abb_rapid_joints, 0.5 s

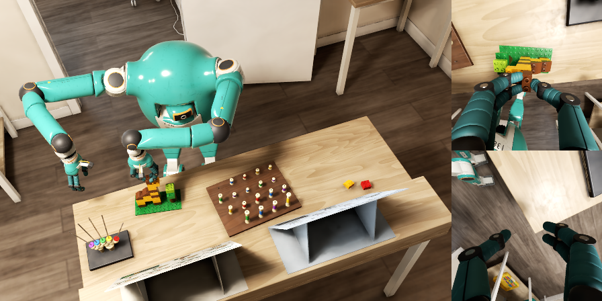R joints 80 99 -51 116 100 -87 49, 431 -369 913, 1 -1 -100, 99 -15 1, 52, tips 0 -35 145, 12 34 146, -12 34 146. L joints 119 22 -68 81 -86 98 2, 456 -101 948, 0 2 -100, 12 -99 -2, 9, tips 0 13 144, 12 -13 146, -12 -13 146. Torso joints 402. Base. Camera 1427 280 2362, -61 -4 -79, 1 100 -6
T_ROB_R: MoveAbsJ [80.2,98.9,-51.4,116.1,100.2,-87.0,48.7], vmax, fine, tool0;
T_ROB_R: g_MoveTo 52.0;
T_ROB_R: Set_thumb [0.0,-35.0,145.3];
T_ROB_R: Set_index [11.5,34.1,146.2];
T_ROB_R: Set_middle [-11.5,34.0,146.2];
T_ROB_L: MoveAbsJ [119.3,22.3,-68.2,80.7,-85.9,98.4,1.8], vmax, fine, tool0;
T_ROB_L: g_MoveTo 9.2;
T_ROB_L: Set_thumb [0.0,13.2,144.1];
T_ROB_L: Set_index [11.5,-13.1,145.6];
T_ROB_L: Set_middle [-11.5,-13.1,145.6];
Set_torso [402.2];
Set_base [0.0,0.0,0.0];

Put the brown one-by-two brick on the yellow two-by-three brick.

T_ROB_R: MoveAbsJ [80.2,98.9,-51.4,116.0,100.2,-87.1,48.7], vmax, fine, tool0;
T_ROB_R: g_MoveTo 52.5;
T_ROB_R: Set_thumb [0.0,-35.6,145.4];
T_ROB_R: Set_index [11.5,34.2,146.1];
T_ROB_R: Set_middle [-11.5,34.1,146.1];
T_ROB_L: MoveAbsJ [118.2,22.1,-69.0,81.1,-86.8,97.3,1.8], vmax, fine, tool0;
T_ROB_L: g_MoveTo 0.0;
T_ROB_L: Set_thumb [0.0,-12.6,130.1];
T_ROB_L: Set_index [11.5,9.1,135.2];
T_ROB_L: Set_middle [-11.5,9.1,135.0];
